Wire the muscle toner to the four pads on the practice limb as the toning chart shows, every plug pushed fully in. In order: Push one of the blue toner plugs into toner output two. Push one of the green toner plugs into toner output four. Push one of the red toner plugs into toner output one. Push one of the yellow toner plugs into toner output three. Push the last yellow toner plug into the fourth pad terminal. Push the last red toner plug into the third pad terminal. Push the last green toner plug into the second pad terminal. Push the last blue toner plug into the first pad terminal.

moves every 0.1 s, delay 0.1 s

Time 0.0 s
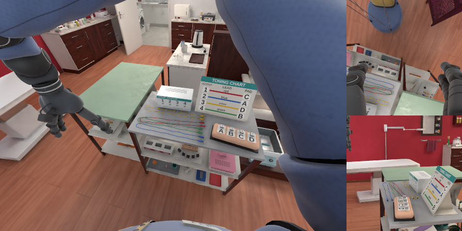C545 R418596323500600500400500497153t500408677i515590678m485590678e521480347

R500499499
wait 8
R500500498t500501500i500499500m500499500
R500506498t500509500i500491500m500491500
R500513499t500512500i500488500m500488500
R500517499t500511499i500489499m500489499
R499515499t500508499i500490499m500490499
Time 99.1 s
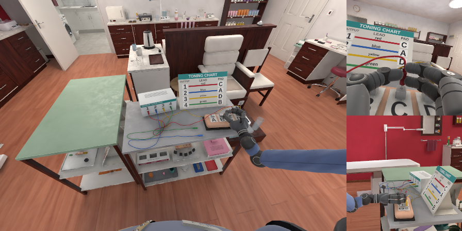C545 R603657418493496600599491507002t500487659i515510660m485511660e682592291

hold
R499502499t500513492i500489494m500488494
R499503499t500514491i500488493m500487493
R499505498
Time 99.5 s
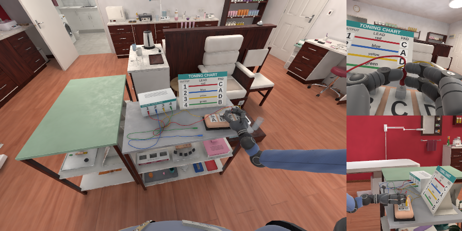C545 R603658418493496600599491507002t500487659i515510660m485511660e682592291

R499506499
R499507499
R499508498
hold
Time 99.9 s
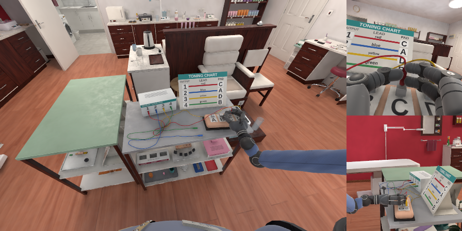C545 R603660418493496600599491507002t500486659i515510660m485511660e682593292

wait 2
R499502498t500513492i500490494m500489494
R499500498t500505496i500497497m500497497
Rt500496499i500506499m500506499
R499500497t500492501i500510500m500509500
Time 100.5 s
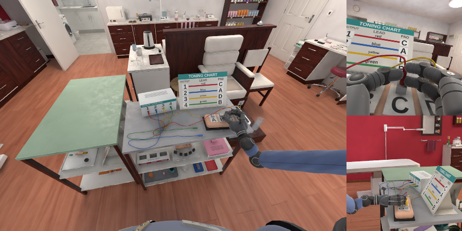C545 R603660418493496600599491507002t500486659i515510660m485511660e682593292

R499499492t500492501i500510501m500509501
R498496485500499499500i500506501m500505501
R492491476499497498500t500499499i500502500e508490489
R486485471498495496500e511483486
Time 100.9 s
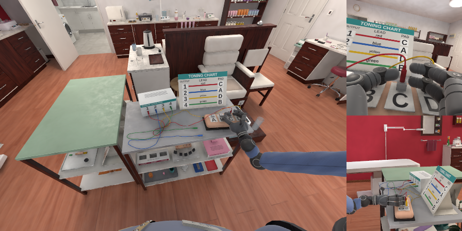C545 R603660415492496600599490507019t500479659i515520660m485520660e682593290

R481481480496490491500
R477481490493486487500
R473481495491484483500
R470483495489483479500
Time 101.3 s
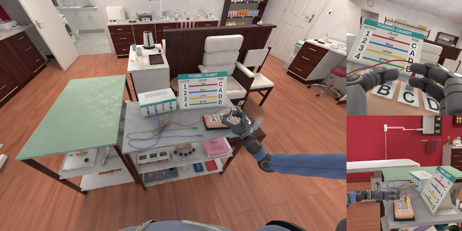C545 R594653406477506597594477523019t500479658i515520660m485520660e690579280

R468485495488484476500
R467488494487485475500
R467490495486486476500
R469493496486488476500e500475510
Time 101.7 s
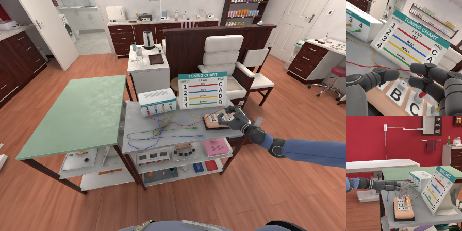C545 R580648404464531588574453547019t500479658i515520660m485520660e693567276

R471495496486489476500e495476523
R473496497485490478500e490478533
R474497497485491479500e485477544
R475499497485492479500e476475556
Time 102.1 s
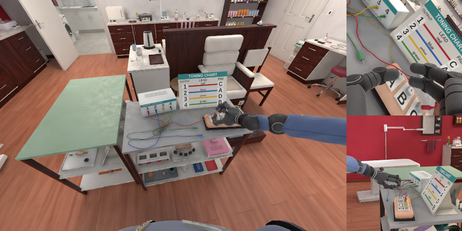C545 R568648402466558574549443566019t500479658i515520660m485520660e689558290

R476500498484493479500e467470567
R476501499483493480500e460473570
R476503499481493480500e453485571
R476505499478492480500e447499572
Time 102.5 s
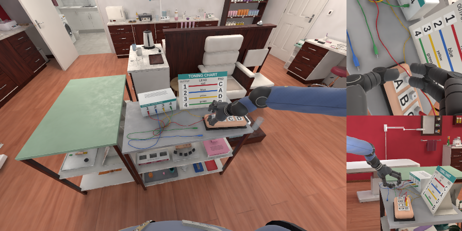C545 R558650400478580556524449582019t500479658i515520660m485520660e674550317

R476507499476492482500e442497569
R476508499475493485500
R476510499474493487500e438478557
R477512499474494490500e436471551
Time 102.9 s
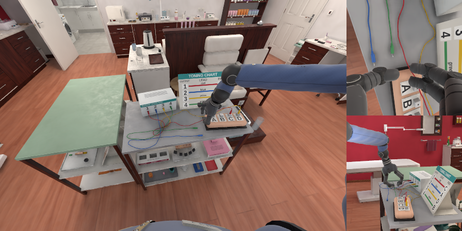C545 R550655398493597524503476597019t500479658i515520660m485520660e650545342

R482516499480496494500e448475537
R489521499489498497500e467493522
R495517499495499499500
R498506499
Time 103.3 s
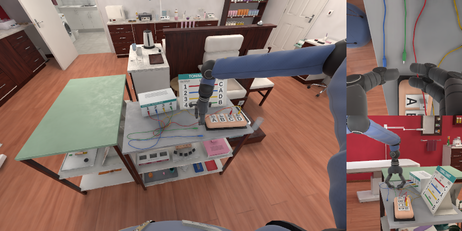C545 R544664397500600500496500600019t500479658i515520660m485520660e635541352

R499500499
hold
hold
hold
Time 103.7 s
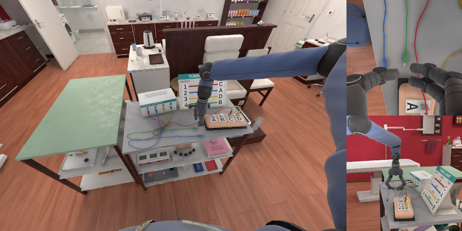C545 R544665397500600499496501600019t500479658i515520660m485520660e634541352

R495509499
R491521499
R489532499501501499500
R488535499e487520509
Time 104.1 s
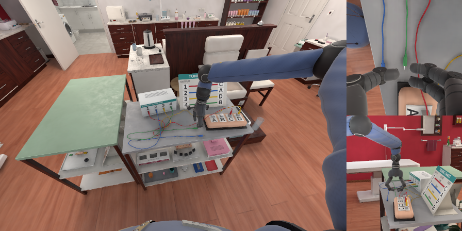C545 R541671398500600499497501600019t500479658i515520660m485520660e631546355

R491530499
R495519499
R498511498
R499506498
